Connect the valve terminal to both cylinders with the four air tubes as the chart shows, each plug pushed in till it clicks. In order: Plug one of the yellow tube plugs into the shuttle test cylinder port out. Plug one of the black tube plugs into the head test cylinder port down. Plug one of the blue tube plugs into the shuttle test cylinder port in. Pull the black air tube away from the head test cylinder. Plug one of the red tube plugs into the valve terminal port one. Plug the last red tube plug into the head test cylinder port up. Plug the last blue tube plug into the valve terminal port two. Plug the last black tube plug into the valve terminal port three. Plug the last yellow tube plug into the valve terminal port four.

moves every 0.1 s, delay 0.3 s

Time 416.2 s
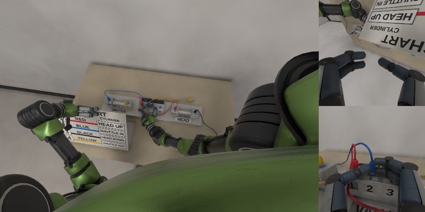C566 R482721351497494600599489503004t500491627i512512631m488512631e545653269 L427659316566569530426553540025t500522630i512479630m488479630e445653230 E481567

R503474463488501499500t500498500i500502500m500502500
R502463463485500500500
R502460470485502503500
R503464479487505508500
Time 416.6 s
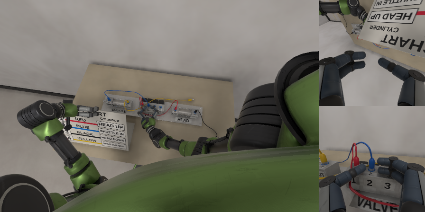C566 R483721346497497600599489503024t500479630i512520631m488520631e550653265 L427659316566569530426554540025t500522630i512479630m488479630e446653229 E481567

R506468486488510512500
R509470490489514514500
R512472489489516515500
R515474488489517515500
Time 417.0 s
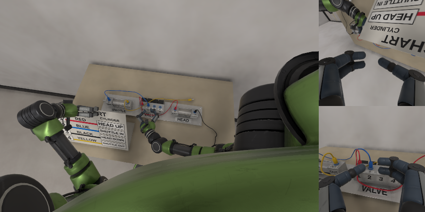C566 R484710336499513599600491502024t500479629i512520631m488520631e568651260 L427659316566569530426553541025t500522630i512479630m488479630e445653230 E481567

R519477485488517515500
R521481482488517514500
R523488480487517514500
R522494479487517513500i500501500
